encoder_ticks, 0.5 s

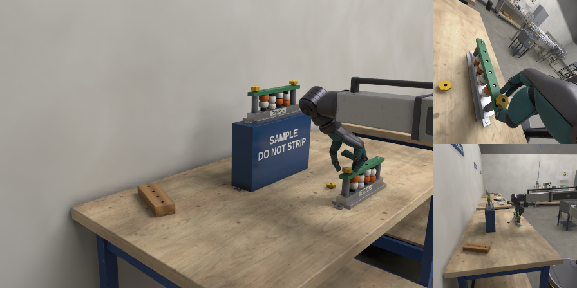R joints -2 88 192 -31 -109 122, 670 -80 122, 0 -1 -100, -58 -82 1, 33, tips 15 24 121, 24 71 123, 7 73 123, -8 28 67, -17 31 58. Torso joints 697. Base. Camera -78 921 526, 79 -55 -27, -58 -82 0
2028,3047,192,1694,806,3440,33,15,24,121,24,71,123,7,73,123,-8,28,67,-17,31,58,697,0,0,2048

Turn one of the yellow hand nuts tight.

2012,3044,130,1626,1010,3144,39,15,21,121,24,74,123,7,74,123,-9,30,75,-17,31,65,697,0,0,2048
